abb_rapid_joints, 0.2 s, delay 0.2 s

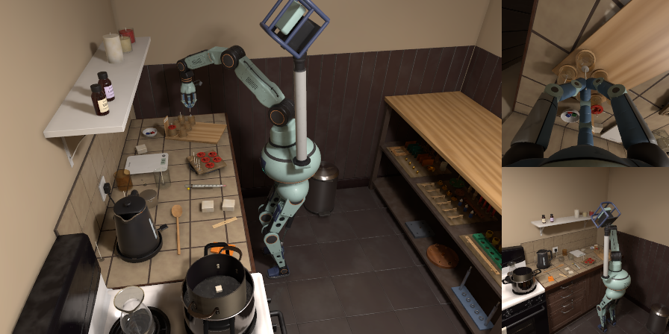R joints 38 40 69 3 67 -132, 488 -373 1060, 1 0 -100, -6 100 0, 0, tips 0 -6 147, 6 5 147, -8 5 147. Torso joints 315. Base. Camera 328 1704 2034, -8 -81 -57, -99 11 -2
MoveAbsJ [37.7,40.0,68.8,3.1,67.2,-132.3], vmax, fine, tool0;
g_MoveTo 0.0;
Set_thumb [0.0,-6.3,147.1];
Set_index [5.7,5.1,147.3];
Set_middle [-8.5,4.9,147.0];
Set_torso [315.3];
Set_base [0.0,0.0,0.0];

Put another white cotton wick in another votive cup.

MoveAbsJ [37.7,42.1,71.7,3.2,62.1,-132.6], vmax, fine, tool0;
g_MoveTo 0.4;
Set_thumb [0.0,-4.5,146.0];
Set_index [3.3,3.3,145.3];
Set_middle [-6.6,3.7,145.9];
Set_base [0.1,-0.1,0.0];
